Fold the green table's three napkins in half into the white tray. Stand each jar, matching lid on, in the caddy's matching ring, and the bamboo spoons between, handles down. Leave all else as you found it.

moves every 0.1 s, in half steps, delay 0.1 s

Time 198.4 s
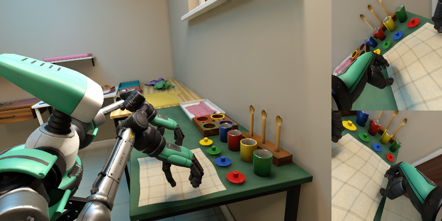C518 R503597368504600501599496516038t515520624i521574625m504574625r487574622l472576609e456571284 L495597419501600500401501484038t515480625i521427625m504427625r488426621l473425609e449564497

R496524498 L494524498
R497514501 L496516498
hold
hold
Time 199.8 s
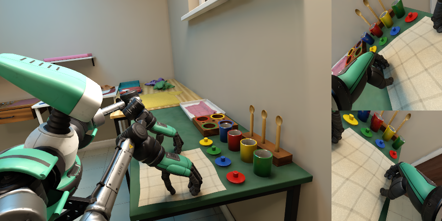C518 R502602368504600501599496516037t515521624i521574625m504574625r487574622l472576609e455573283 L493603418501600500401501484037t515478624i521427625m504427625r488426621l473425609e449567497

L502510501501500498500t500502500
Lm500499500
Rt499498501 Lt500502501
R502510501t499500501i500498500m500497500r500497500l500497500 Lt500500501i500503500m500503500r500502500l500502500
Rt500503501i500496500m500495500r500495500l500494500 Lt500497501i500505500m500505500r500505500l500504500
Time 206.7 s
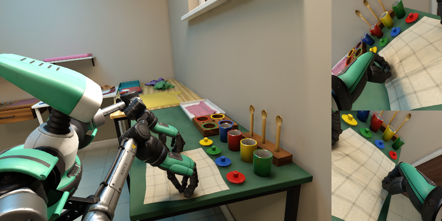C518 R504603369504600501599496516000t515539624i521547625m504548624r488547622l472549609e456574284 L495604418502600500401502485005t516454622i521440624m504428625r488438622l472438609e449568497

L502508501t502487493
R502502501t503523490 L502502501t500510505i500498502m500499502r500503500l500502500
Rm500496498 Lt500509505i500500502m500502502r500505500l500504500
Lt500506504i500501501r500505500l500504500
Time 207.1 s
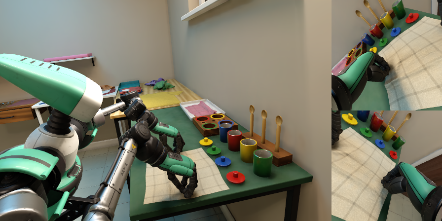C518 R504603369504600500599496516000t515543623i524546624m505547624r488547622l472549609e456574284 L495604418502600500401502485000t515449621i521441624m504433624r488437622l472435609e449568497

R500500500m500495498 Lt500500502i501503501m500504501r500505500l500504500
L500504500t500499501i501504500m500505500r500505500l500504500
Lt500502501i500501500m500509500r500501500l500501500
R500496500t503515493i495492496m501497498r499501500l500501500 L500502500t500513499i500499499r500498500
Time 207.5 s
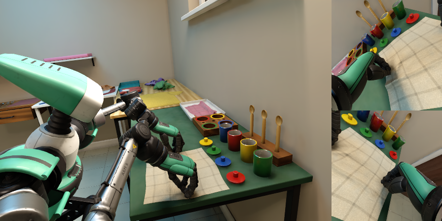C518 R504603369504600500599496516000t514545622i524546624m504548624r488547622l472549609e456574284 L496603418502600500401502484000t515454625i521443626m504436626r487443622l472440609e449567497

R500490500t502507498i496498499m501500500r499503500l500503500 L498498499t500511499i500502499m500509499r500502500l500502500
R502486501t501493502i498508501m500508501r500508500l500509500 L498492499t500516498i500499500m500502499r500497500l500498500
R502486501t502491502r500506500l500509500 L500486500t500509499m499501499r500499500l500499500
R503488499t502491502i500508500m499508501r500508500l500508500 L504486500t500507500i500493500m500492500r500493500l500493500
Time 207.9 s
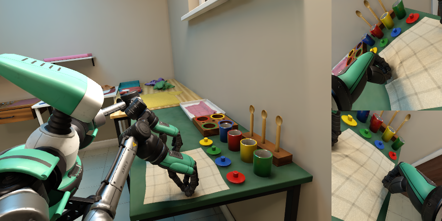C518 R504601369504600500599496516000t513544623i521550626m505551625r487550622l472552609e456573284 L496603418502600500401502484005t515464624i521444625m504445625r487444622l472441609e450567497

R504490500t501494501i500506500r500503500l500503500 L507492499t500501501i500495500m500494500r500496500l500496500
R510494502t500495500i500507500m500505500r500507500l501505500 L507496499t500504501i500492500m500490500r500492500l500492500
R514498504t500491500i500510500m500509500r500509500l500508500 L508498501t500509500i500489500m500488500r500490500l500489500
R512502503t500486500i500514500m500514500r501511500l500514500 L506502502t500509500r500490500
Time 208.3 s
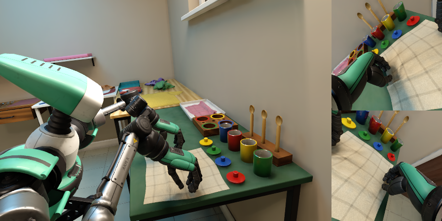C518 R505599369504600500599496516009t515535624i521559625m504559626r487557622l472560609e457573285 L497600418502600500401502485018t515470624i521437625m504437625r487437622l472435609e450566496

R506506502r500510500l500512500 L504506502t500506500
R500508500r500509500 L500508500
R498510499 L500508500
R500510500 L499508502
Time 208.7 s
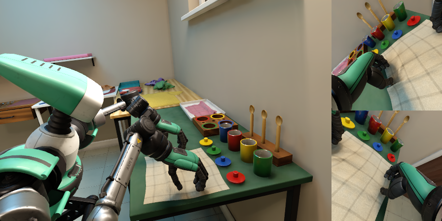C518 R507600369504600500599496516035t515522624i521572625m504572626r488570622l472574609e457573285 L498601418502600500401502485036t515479624i521428625m504427625r487427622l472425609e450567496

R500508500 L499508502
L500506500
R498502499
L498500499
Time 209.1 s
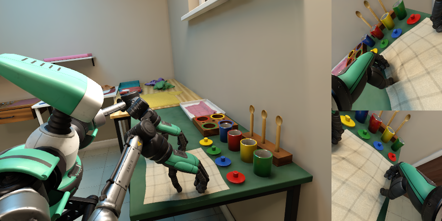C518 R507601369504600500599496516036t515521624i521572625m504573626r487573622l472575609e457574285 L498603419502600500401502484036t515479624i521428625m504427625r487427622l472425609e450568497

R500500500
hold
R500502500 L500502500
R500506500 L500506500
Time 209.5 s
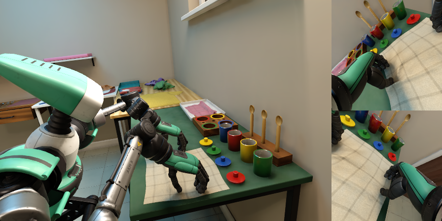C518 R507602369504600500599496516036t515521624i521572625m504573626r487573622l472575609e457574285 L498603418502600500401502484036t515479624i521428625m504427625r487427622l472425609e450568497

R500510500 L500510500
R500510500 L500512500
R500512500
L502510501
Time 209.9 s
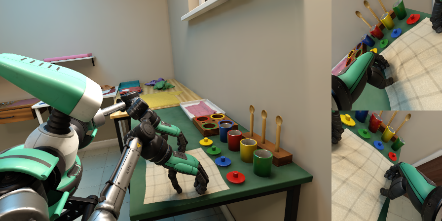C518 R507602369504600500599496516036t515522624i521572625m504573626r487573622l472575609e457574285 L498603418502600500401502484036t515478624i521428625m504427625r487427622l472425609e450568497

Lt501501501
hold
Rt501499501
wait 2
R502510501
R502508501t501500501i500499500m500498500r500499500l500499500 L502508501t501500500i500501500r500502500l500502500
R502506501t501505500i500495500m500494500r500495500l500495500 Lt500495500i500505500m500504500r500506500l500506500
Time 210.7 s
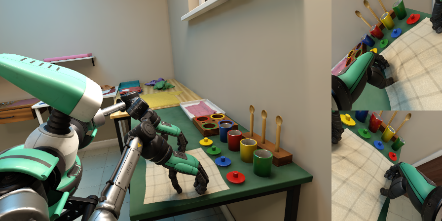C518 R507602369504600500599496516036t515522624i521572625m504573626r487573622l472575609e457574285 L498603418502600500401502484036t515478624i521428625m504427625r487427622l472425609e450568497

L502506501
R504506500t501506500i500495500m500494500r500495500l500495500 L504506502i500505500m500504500r500506500l500505500
R506506501t501507500i500495500m500494500r500495500l500495500 L506508501t500494500i500505500m500504500r500506500l500505500
R508508501t500502500i500495500m500494500r500495500l500495500 L508506501t500499500i500505500m500504500r500506500l500505500
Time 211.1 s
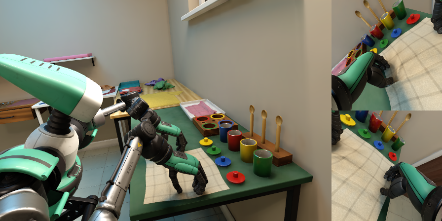C518 R507602369503600500599497516030t515522625i521567625m504566626r487568622l472569609e457574285 L498603418502600500401502485030t515478625i521433625m504431625r487434622l472431609e450568497

R508508501i500495500m500494500r500495500l500494500 L508508501i500505500m500504500r500506500l500505500
R508508501t500503499i500495500m500494500r500495500l500494500 L507508503i500505500m500504500r500506500l500505500
R508508501i500495500m500494500r500495500l500494500 L507508503i500505500m500504500r500506500l500505500
R508508501i500495500m500494500r500495500l500494500 L507508503i500505500m500504500r500506500l500505500
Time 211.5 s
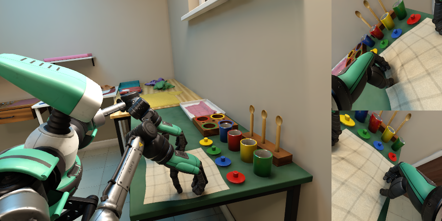C518 R508602369503600500599497516026t515519625i521561626m504558626r487562622l472562609e458574285 L499603419502600500401502484028t514480625i521439625m504436625r487441622l472438609e450568497

R508506501i500494500m500494499r500495500l501494500 L508508501i500505500m500504500r500506500l500505500
Ri500494500m500494499r500495500l501494500 Li500505500m500504500r500506500l500505500
Ri500494500m500494500r500495500l500494500 Li500505500m500504500r500506499l500505500
Ri500494499m500495500r500494500l500494500 Lt501494499i500506500m500505500r500505499l501505500
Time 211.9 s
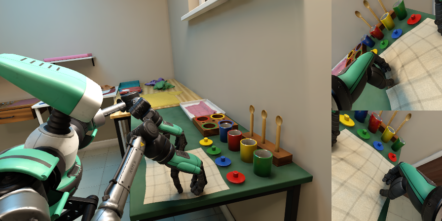C518 R508602369503600500599497516020t514518625i521554626m504551625r487555622l473555610e458574285 L499603419501600500401501484024t514483625i521445626m504441625r487449622l472444609e450568496

Ri500494499m500496500r500494500l500495500 Li500506499m500505500l501505500
Rt501511498i500498499m500499499r500494500 Li500506498m500505500r500502500l500505500
Rt501519497i499496498m501498499 Lm500505500
Rt501508499i500497499m500499500 Li500502500m500505500l500502500
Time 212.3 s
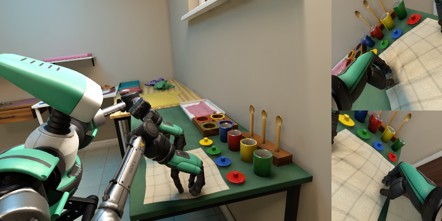C518 R509602369504600500599496516011t515521625i521548625m504547625r487548622l472549610e458574285 L499603419501600500401501484018t514483625i521453624m504447625r487453621l472450609e450568496

R502506501t501513498i500497499m500497499 Lm500505500
R502506501t502518495i499494497m500496498 Lt501488499i500498501m500500499
R502508501t503527491i498489495m501494497 Lt502477496i499504498m500502498
Lt503467492i498509496m500505497
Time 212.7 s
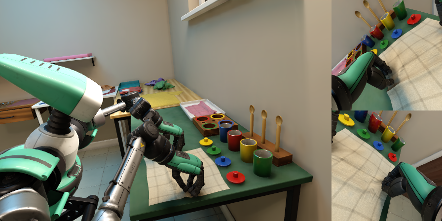C518 R509603369504600500599496516000t515534623i520543623m504543623r487547622l472549610e458574285 L499603419501600500401501484014t514481625i521452625m504451625r487453621l473451609e450568496

Lt503468490i498512494m500506497
Rt503521492 Lt502480493m501505498
Lt503482493i499511495m501504499
hold
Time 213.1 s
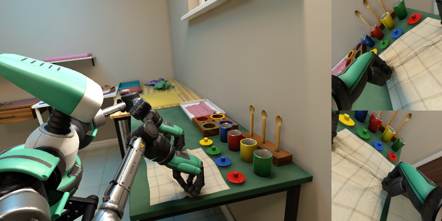C518 R509603369504600500599496516000t514536623i521543623m504542623r487547622l472549610e458574285 L500604419502600500401502484000t515462622i523456623m504455623r487453621l473451609e450568496

Lt503483493m500505498
Lt503481493i498512494m500505498
R503504499
R501498498t503517494i498495497m500501499r500502500l500502500 L499496502t503485495i499507496m500500499r500497500l500498500
R498488499t502509499i500503501m500507501r500505500l500504500 L497488501499500502500t502493500i500499500m500494501r500494500l500495500
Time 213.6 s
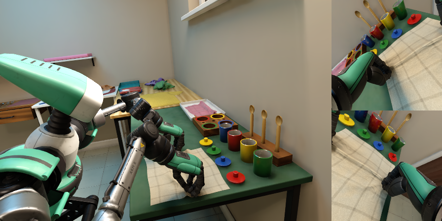C518 R509603369504600500599496516000t514537623i521543623m504543624r487547622l472549610e458574285 L500604419502600500401502484000t514461622i520454624m504456624r487453621l473451609e450568496

R496478498t501497502i500514502m499516502r500511500l499515501 L496478498t501505502i501488502m500486502r500487501l499488501
R496474500t501501502i501505501m500510502r500507500l500504499 L494474498t501502502i501491502m500491502r500493500l499494500
R496476498t501495501i500512501m500511501r500508500l500508500 L493476497t500507501i500489501m500489501r500491500l500491500
R498480499t500499500i500505500m500503500r500503500l501501499 L494480498t500501501i500497500m500497500r500499500l501498500
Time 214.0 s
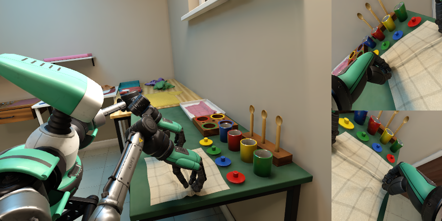C518 R508599369504600500599496516002t515537624i521553625m504556625r487556622l472558610e458573286 L499599419501600500401501484004t515463624i521444626m504445626r487443622l472442609e450567496

R500486500t500494500i500510500m500507500r500507500l501507500 L497486497t500506500i500494499m500493500r500494500l500493500
R500492500t500499500i500502500m500501500r500501500l500502500 L498492499t500501500i500500499m500499500r500499500l500498500
Rt500494500i500507500m500506500r500506500l500507500 Lt500506500i500494500m500494500r500494500l500493500
R500502500t500498500i500502500m500501500r500502500l500502500 L500502500t500501500i500499500m500499500r500499500l500499500
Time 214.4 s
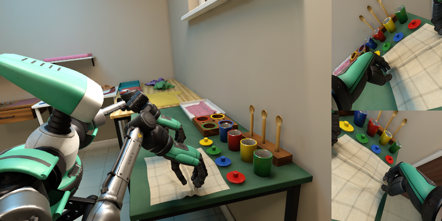C518 R508596369504600500599496516013t515533624i521561625m504561625r487561622l472563609e458572286 L498597418501600500401501484013t515467624i521439625m504439626r487439622l472437609e450566496

R500506500t500493500i500507500m500507500r500507500l500507500 L500506500t500506500i500493500m500494500r500494500l500494500
R498510499t500489500i500511500m500510500r500511500l500511500 L500510500t500510500i500490500m500490500r500490500l500490500
R497514501t500484500i500515500m500516500r500511500l500513500 L498514499t500516500i500485500m500485500r500486500l500487500
R497518501t500485500i500514500m500514500r500512500l500514500 L496518498t500516500i500485500m500485500r500488500l501487500
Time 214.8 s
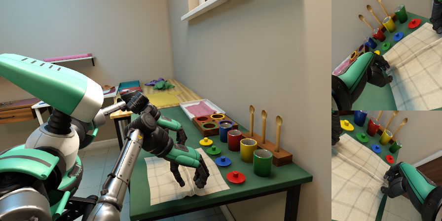C518 R508597369504600500599496516031t515524624i521570625m504570625r487571622l472573610e458573286 L498598418501600500401501484029t515475625i521431626m504431625r487430622l472428610e450566496

R498518499i500509500r500510500 L498518499r500490500l500491500
R498514499m500504500 L498514499l500494500
R498510499 L498510499
R498508499 L497508501
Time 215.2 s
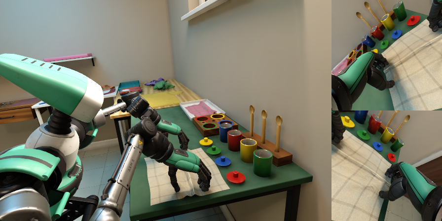C518 R508601369504600500599496516054t515512624i521581625m504581625r487582622l472584610e458574285 L498602418501600500401501484055t515488625i521418625m504418626r487418622l472416610e450568496

hold
hold
hold
R500502500 L500502500
R500504500 L500504500
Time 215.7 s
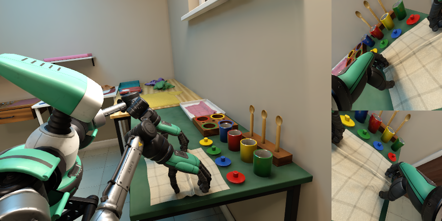C518 R508602369504600500599496516055t515512624i521582625m504582625r487582622l472584610e457574285 L498602418501600500401501485055t515488625i521418625m504418626r487418622l472415610e450568496

R500506500 L500506500
R500508500 L500506500
R498510499 L500508500
L500510500
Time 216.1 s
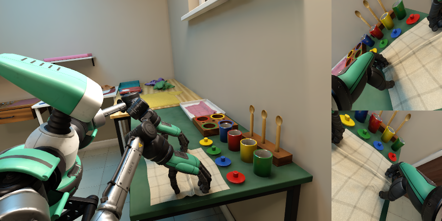C518 R508602369504600500599496516055t515512624i521582625m504582625r487582622l472584610e457575285 L498603418501600500401501485055t515488624i521418625m504418626r487418622l472415610e450569496

R500508500
Lt501500500
hold
R500508500500500500500t501499500
hold
Rt501506500i500495500m500495500r500495500l500496500 L502508501t501495500i500505500m500505500r500505500l500503500
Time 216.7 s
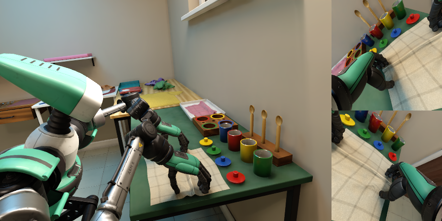C518 R507602369503600501599497516054t515513624i521582625m504582625r487582622l472584610e457575285 L498603418501600500401501484055t515488624i521418625m504418625r487418622l472415610e450569496

R502506501t500505500
Ri500495500m500495500r500495500 L502506501i500505500m500505500r500505500l500503500
Rt501505500i500495500m500495500r500495500l500497500 Li500505500m500505500r500505500l500503500
Rt501500500i500495500m500495500r500495500l500496500 Li500505500m500505500r500505500
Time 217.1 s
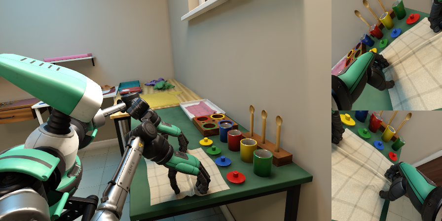C518 R507602369503600500599497516048t514513624i521577625m504576625r487577622l472580610e458575285 L498603418501600500401501484051t515488624i521423625m504422626r487423622l473419610e450569496

Ri500495500m500495500r500494500 Li500505500m500505500r500505500l500503500
Ri500495500m500495500r500494500l500496500 Lt500499500i500505500m500505500r500506500l500503500
Ri500495500m500495500r500494500l500496500 L502508501i500506500m500506500r500506500
Ri500495500m500495500r500494500l500496500 Li500506500m500506500r500506500l500503500
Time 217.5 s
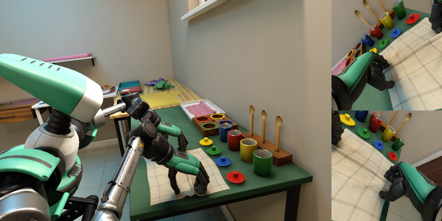C518 R508602369503600501599497516042t514512624i521570625m504570625r487570622l472575610e458575285 L498603418501600500401501484046t515489624i521428626m504427626r487430622l473423610e450569496

Ri500495500m500495500r500494500l500496500 Li500506500m500506500r500506500l500503500
R502508501i500495500m500495500r500494500l501495500 L500506500i500506500m500506500r500506500l500503500
Ri500495500m500495500r500494500l501495500 Li500506500m500506500r500506500l500503500
Ri500495500m500495500r500494500l500495500 L500508500i500506500m500506500r500506500l500504500
